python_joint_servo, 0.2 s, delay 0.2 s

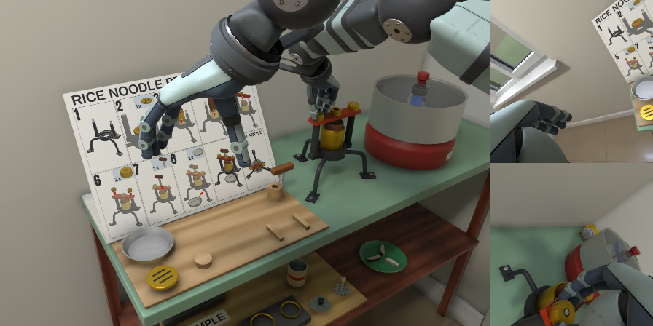R joints 118 7 -47 72 -2 -46 84, 489 -574 181, 1 0 -100, -36 -93 0, 19, tips 7 23 104, 20 54 105, 6 56 105, -8 36 47. L joints 146 -8 56 79 57 -25 -2, 538 -46 355, 0 0 -100, -100 0 0, 81, tips 13 10 103, 18 -89 104, 3 -89 105, -11 -90 102. Torso joints 720. Base. Camera 368 321 582, 26 -81 -52, -95 -32 2
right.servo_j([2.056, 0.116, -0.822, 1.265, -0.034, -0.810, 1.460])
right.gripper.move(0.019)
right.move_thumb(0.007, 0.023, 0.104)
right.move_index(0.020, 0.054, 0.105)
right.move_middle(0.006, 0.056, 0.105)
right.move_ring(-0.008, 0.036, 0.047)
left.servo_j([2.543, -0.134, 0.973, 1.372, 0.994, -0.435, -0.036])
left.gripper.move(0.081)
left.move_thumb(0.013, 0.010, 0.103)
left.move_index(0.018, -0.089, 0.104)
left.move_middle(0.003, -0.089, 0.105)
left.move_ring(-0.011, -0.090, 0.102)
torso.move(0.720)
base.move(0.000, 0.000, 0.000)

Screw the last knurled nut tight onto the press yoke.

right.servo_j([1.978, 0.214, -0.750, 1.012, 0.080, -1.153, 1.652])
right.gripper.move(0.004)
right.move_thumb(0.021, 0.043, 0.098)
right.move_index(0.018, 0.045, 0.102)
right.move_middle(0.005, 0.048, 0.102)
left.servo_j([2.542, -0.134, 0.972, 1.370, 0.994, -0.436, -0.037])
